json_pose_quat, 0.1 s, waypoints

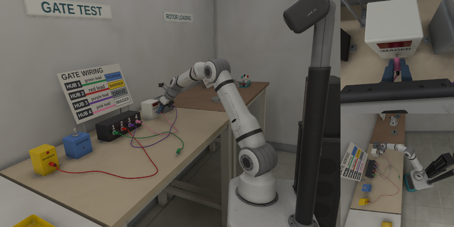R 601 -473 50, 60 -18 -78, -30 -96 0, 14. Base. Camera 144 885 463, 26 -92 -29, -96 -25 -8
{"arm": {"position": [0.601, -0.473, 0.050], "rotation": [0.048, 0.933, -0.142, 0.328], "gripper": 0.014}, "base": [0.000, 0.000, 0.000]}

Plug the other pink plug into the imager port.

{"arm": {"position": [0.618, -0.479, 0.050], "rotation": [0.047, 0.932, -0.144, 0.329], "gripper": 0.000}}
